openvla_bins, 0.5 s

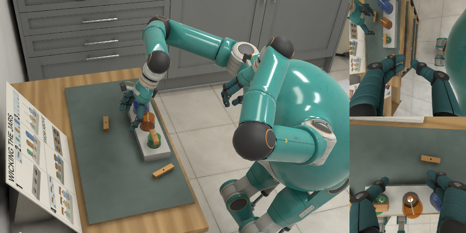R -154 3 1462, -45 73 52, -32 -67 67, 81, tips 0 -50 146, 12 48 147, -12 49 147. L 172 -47 1315, -45 55 70, 88 13 46, 12, tips 0 15 145, 12 -14 147, -12 -15 147. Camera 1040, 4 -77 -64

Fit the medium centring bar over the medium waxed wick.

67 117 172 126 131 137 165 128 128 128 128 128 128 128 128 128 128 128 128 128 128 128 23 128 128 128 128 128 128 128 128 128
